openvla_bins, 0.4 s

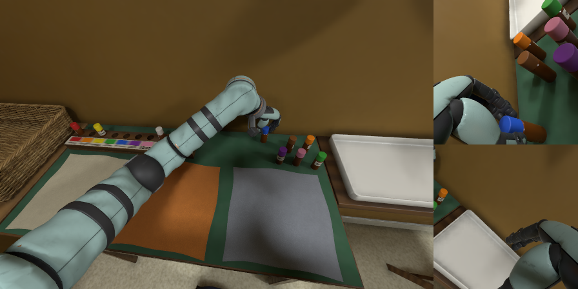R 428 25 226, 5 65 76, 19 -75 63, 81, tips 13 -10 103, 18 89 104, 3 90 105. L 162 -47 571, 7 53 85, -93 34 -14, 18, tips 13 -21 104, 18 -52 105, 4 -53 105. Base. Head 12 34. Camera 468, -5 -65 -76

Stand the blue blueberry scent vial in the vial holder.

128 128 128 128 128 128 255 128 128 128 128 128 128 128 128 128 128 128 128 128 128 128 2 128 121 127 128 130 127 128 130 127 128 128 128 128 128
